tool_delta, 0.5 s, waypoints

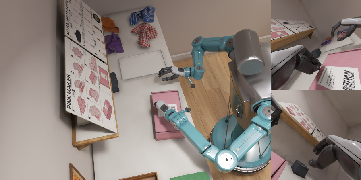R 9 1278 1012, -90 44 -6, -44 -90 4, 28, tips 15 25 124, 21 68 125, 4 68 125. L -15 1298 809, -17 87 46, 66 45 -60, 0, tips 12 -43 123, 22 -48 125, 3 -52 126. Base. Camera 2213, -10 80 59, 99 12 0

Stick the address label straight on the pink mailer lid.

R500500500500500500517t500492500i500509500m500509500 L481529445500500500526t501519501i502479502m500485500 B500500500
